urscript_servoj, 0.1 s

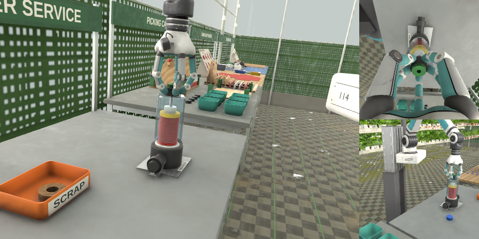R joints 37 27 106 -1 47 36, 471 -317 223, -1 -1 -100, 29 -96 1, 33, tips 0 -24 146, 22 -8 146, 14 20 146, -15 20 146, -23 -7 146. Torso joints 716. Base. Camera 545 454 353, -13 -96 -27, -99 11 9
servoj([0.6530, 0.4677, 1.8471, -0.0149, 0.8270, 0.6348])
rq_move(201)
set_thumb([0.000, -0.024, 0.146])
set_index([0.022, -0.008, 0.146])
set_middle([0.014, 0.020, 0.146])
set_ring([-0.015, 0.020, 0.146])
set_little([-0.023, -0.007, 0.146])
set_torso([0.716])
set_base([0.000, 0.000, 0.0000])

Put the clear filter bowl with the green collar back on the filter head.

servoj([0.6511, 0.4713, 1.8473, -0.0152, 0.8228, 0.6367])
rq_move(225)
set_thumb([-0.001, -0.011, 0.139])
set_index([0.007, -0.002, 0.138])
set_middle([0.007, 0.006, 0.139])
set_ring([-0.006, 0.004, 0.136])
set_little([-0.007, -0.001, 0.138])
set_base([0.000, 0.000, -0.0002])
